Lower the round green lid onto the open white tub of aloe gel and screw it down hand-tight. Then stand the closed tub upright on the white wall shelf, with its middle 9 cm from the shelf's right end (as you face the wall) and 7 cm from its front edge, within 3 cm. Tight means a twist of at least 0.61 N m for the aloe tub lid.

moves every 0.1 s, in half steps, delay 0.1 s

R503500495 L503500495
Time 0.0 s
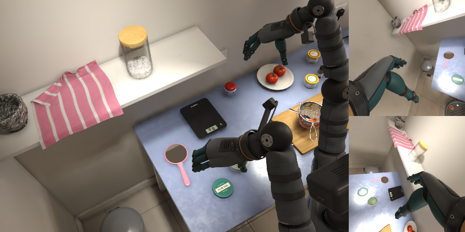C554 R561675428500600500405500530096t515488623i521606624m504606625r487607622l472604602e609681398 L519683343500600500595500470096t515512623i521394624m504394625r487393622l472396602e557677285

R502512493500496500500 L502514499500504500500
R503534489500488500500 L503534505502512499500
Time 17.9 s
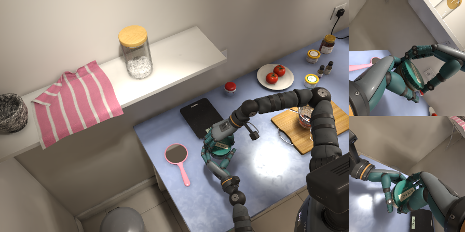C554 R531778411501600500403501477084t513500626i523598626m504600625r487595621l472594607e619730428 L530786414527500596596500473096t515512623i521394624m504394625r487393622l472396602e550794296

Lt500489501i500511501m500512500r500512500l500508504
Lt500491500i500500501m500512500r500512500
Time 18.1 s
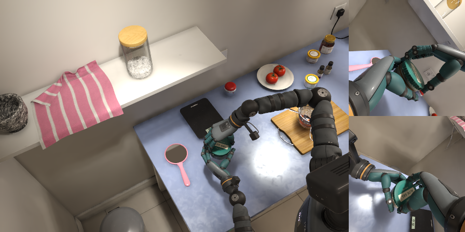C554 R530778411501600500403501477084t513500626i523598626m504600625r487595621l472594607e619730428 L530786414527500596596500473088t515505624i521402625m504402625r488402622l472401605e550794296

Lt500486503i500505502m500500501r500502500l500502501
L501498498t501470502i499516503m500501501
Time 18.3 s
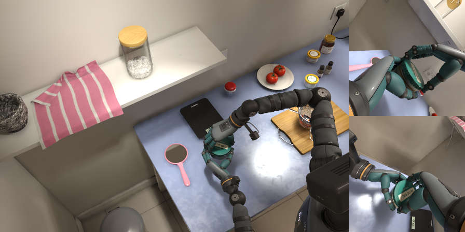C554 R530778411501600500403501477084t513500626i523598626m504600625r487595621l472594607e619730428 L530786414527500596596500473084t515502624i521400626m504405626r488407622l472404606e550794296

Lt502457498i499526502m500506500
Ri496471501r502492500 Li499526502
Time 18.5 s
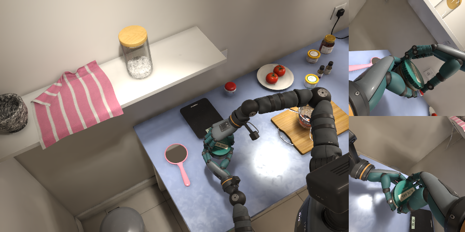C554 R530778411501600500403501477084t513500626i523597626m504600625r487596621l472594607e619730428 L530786414527500596596500473081t515499625i521402626m504405626r487404622l472403606e550794296

Lt503458496i499527501m500509500r500502500l501502501
hold
hold
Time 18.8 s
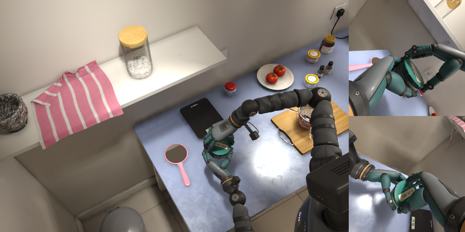C554 R530778411501600500403501477084t512500626i522598626m504600625r487596621l472594607e619730428 L530786414527500596596500473080t514499625i521402626m504405626r487404622l472404606e550794296

R501498496500520500500
R501498496500542500500t504551494
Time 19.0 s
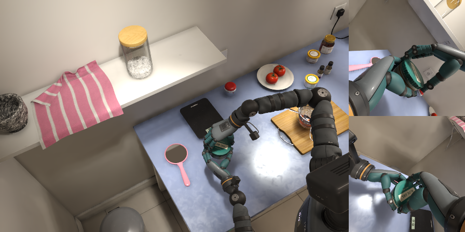C554 R530778411501600500402501478084t512500626i522598626m504600625r487596621l472594607e619730428 L530786414527500596596500473080t514498625i521402625m504405626r488406622l473405607e550794296

R501498496500550500500
R499498496500552500500e487488499
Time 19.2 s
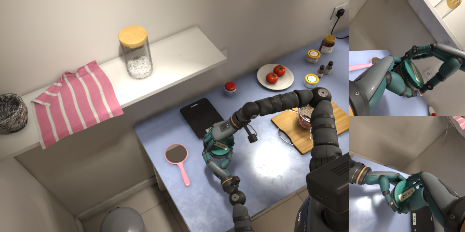C554 R530778411501600500400501496084t512500626i522598626m504600625r487596621l472594607e619729428 L530786414527500596596500473080t514498625i521403625m504405626r488406622l473405607e550794296

R499498496499550498500
R499498496501550498500
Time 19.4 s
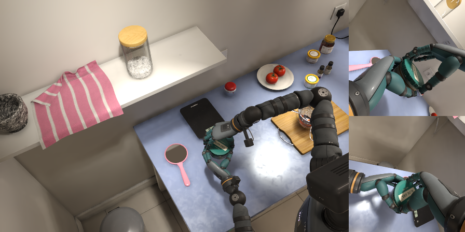C554 R530778411501600499401501515084t512500626i522598626m504600625r487596621l472594607e617727428 L530786414527500596596500473080t515498625i521403625m504405626r488406622l473405607e550794296

R499498496502552499500
R499500496500552500500t505551494r501491501e464470495
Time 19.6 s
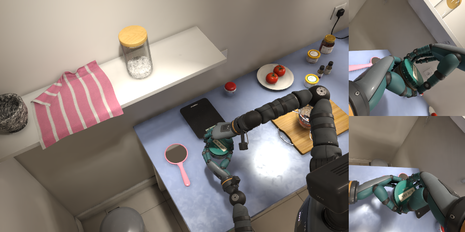C554 R529778411501600500404501529084t512500626i522598626m504600625r487596621l472594607e616726428 L530786414527500596596500473080t515498625i521403625m504405626r488406622l473405607e550794296

R499500496499550498500
R499498498499550498500
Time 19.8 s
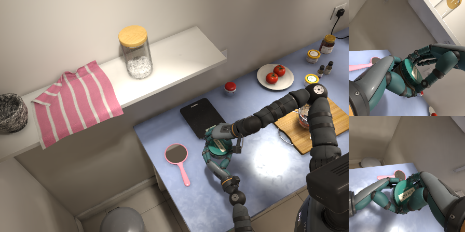C554 R529779411500600500414501551084t513500626i522598626m504600625r487596621l472594607e610720427 L530786414527500596596500473080t515498625i521403625m504405626r488406622l473405607e550794296

R499498498499550498500
R499500498499550498500
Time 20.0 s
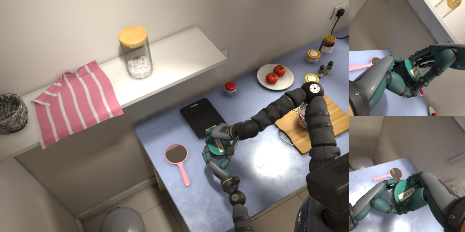C554 R528778411500600500425501566084t514500626i522598626m504600625r487596621l472594607e605716425 L530786414527500596596500473080t515498625i521403625m504405626r488406622l473405607e550794296

R499498498499544498500
R501498498499538498500
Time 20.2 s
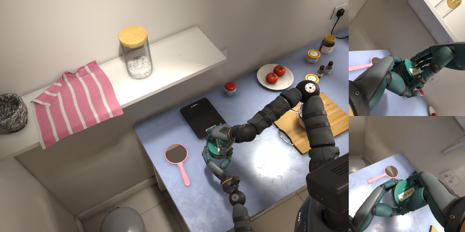C554 R528779411501600500438501578084t514500626i522598626m504600625r487596621l472594607e600713424 L530786414527500596596500473080t515498625i521402625m504405626r488406622l473405607e550794296

R501498498499536498500
R501498498500536500500e463492487
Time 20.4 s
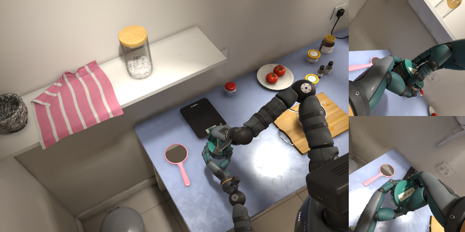C554 R528779411501600500449501586084t513500626i523598626m504600625r487596621l472594607e596711422 L530786414527500596596500473080t515498625i521403625m504405626r488406622l473405607e550794296

R499498498500536500500
R500498500499536498500
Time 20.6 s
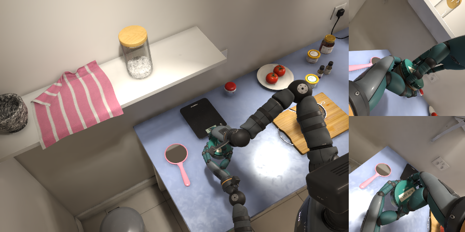C554 R528779412501600500460500592083t510500626i523597626m504600625r487596621l472594607e593710421 L530786414528500596596500472080t514498625i521403625m504405626r488406622l473405607e549794295

R502498499499536498500t509551494i496471500r502492501 Lt504460496m500509499
R502498499500534500500t512551494
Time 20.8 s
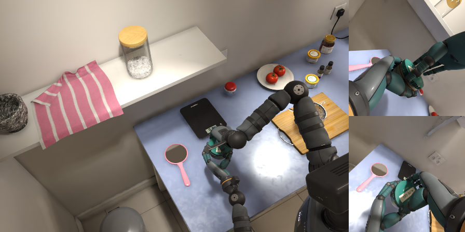C554 R527779412501600500472500596083t508500625i523597626m505600625r487597621l472594607e589709419 L530786414529500596596500471080t514498625i521403625m504405626r488406622l473405607e549793295

R502498499500524500500
Rt515551494
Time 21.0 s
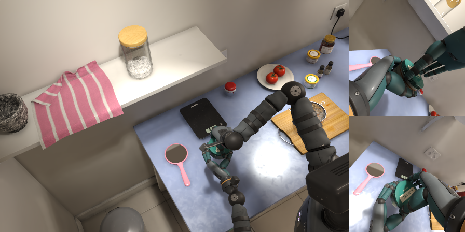C554 R527779412501600500482500598083t507500625i524597626m506600625r488598622l472594607e587708418 L530786414529500596596500471080t514499625i521403626m503406626r488406622l473405607e549793295

Rt517551494
hold
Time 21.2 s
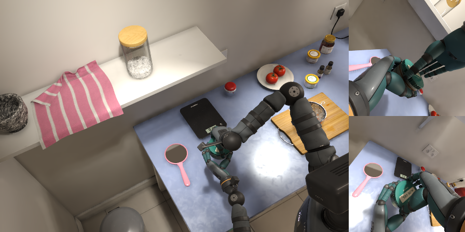C554 R527779412501600500483500598083t507500625i524597626m506600625r488597622l472594607e587708418 L530786414530500596596500470079t514499625i521403626m503406626r488406622l473405607e548793295

R503500497t513539499i496478501m499488500r500494501
R503500497500502500500t503513501i498493501m500496500r500498500l500501500
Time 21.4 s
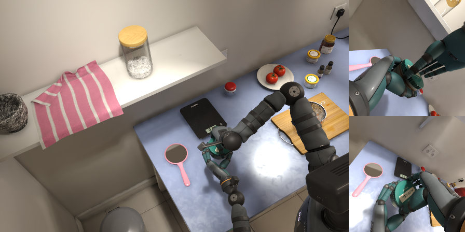C554 R527779412501600500482500598083t509500625i524597626m506600625r488597622l472594607e587708418 L530786414530500596596500470079t514499625i521403626m503406626r488406622l473405607e548793295

R503498497500498500500t498500500i500500501m500501500r500501500
Rt499499500i500501500m500501500r500502500
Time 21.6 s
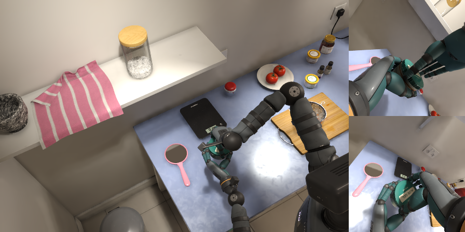C554 R527779412501600500481500598085t508499625i525598626m506601625r488598621l472594607e588709418 L530786414529500596596500471079t514499625i521403626m503406626r488406622l473405607e549793295

R503498497499502498500t499499500i499501500m500501500r500502500l500502499
Rt499499500i499501500m500502500r500503500l500503499
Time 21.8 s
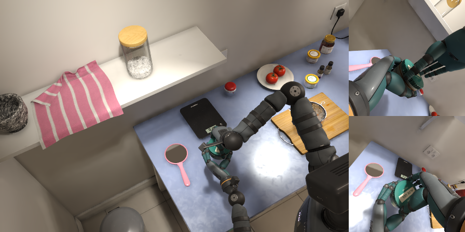C554 R527779412501600500480500598089t508497625i525600626m506602625r488599622l472595607e588709418 L530786414528500596596500472079t514498625i521403626m503406626r488406622l473405607e549794296

R501500498499500502500t501497499i499504499m499504500r500506500l500505498
R504502501492498517500t504493498i498504498r500507500l500507496
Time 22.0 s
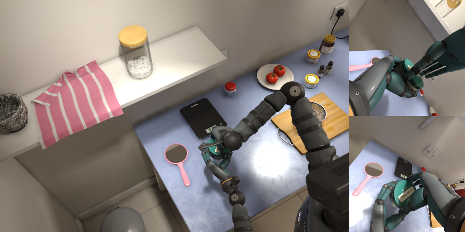C554 R527779412501600500481501598092t507496625i524602626m506604625r488601622l472597606e588709418 L529786414527500596596500473079t514498625i520403625m503405626r488406622l473405607e550794296

R509504502486494533500t506493499i497504499m499502500l500507496
R513506503483486544500t505495499i498503499m499500500 Lt506460496i500527501
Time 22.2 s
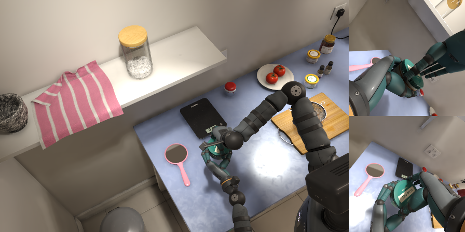C554 R527779412493600496479503598096t510492623i523603625m505606625r488606622l472601604e595712422 L529786414527500596596500473079t514498625i520403625m503405626r488406622l473405607e550794296

R513508503482478550500m499500500l500502499
R513510501482476550500t502499500
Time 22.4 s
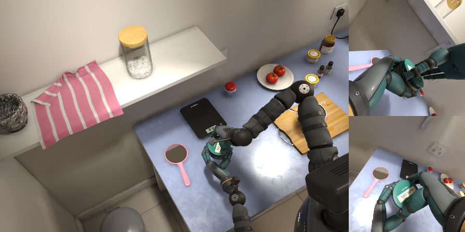C554 R528780412480598490475505597096t513489623i522605624m505606625r488607622l472604602e601716425 L530786414527500596596500473079t514498625i520403625m503405626r488406622l473405607e550794296

R512510499482476550500t501499500
R510510499483478546500
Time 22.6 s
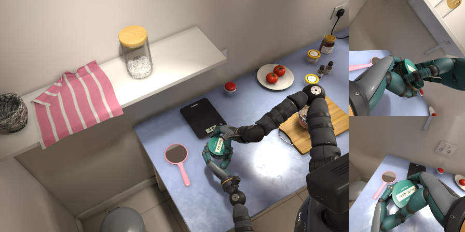C554 R529781413460589478462506592096t516489623i522606624m504606625r488607622l472605602e622735428 L530786414527500596596500473079t515498625i521403625m504405626r488406622l473405607e550794296

R509510502485480543500e595612467
R509510502487484537500i499499500
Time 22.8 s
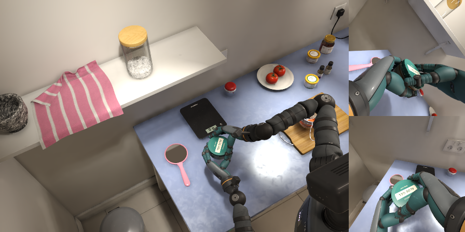C554 R529781412447579469454504588096t516488623i522606624m504606625r488607622l472605602e633748425 L530786414527500596596500473079t515498625i521403625m504405626r488406622l473405607e550794296

R509510502491488527500t498501500i499499500m500498500r500497500l500498501
R506508500495494514500t497507501m500492500r500492500l500494503
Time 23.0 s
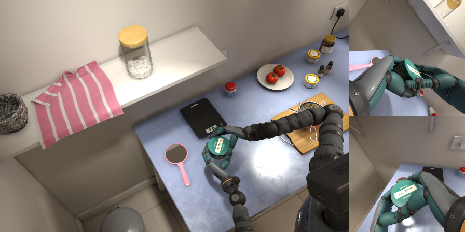C554 R529782412439570462448502586096t518488623i521606624m504606625r488607622l472605602e639754421 L530786414527500596596500473079t515498625i521403625m504405626r488406622l473405607e551794296

Rt496512501m500488500r500488500l500492504
R502504499500500500500t496509501m500488500r500488500
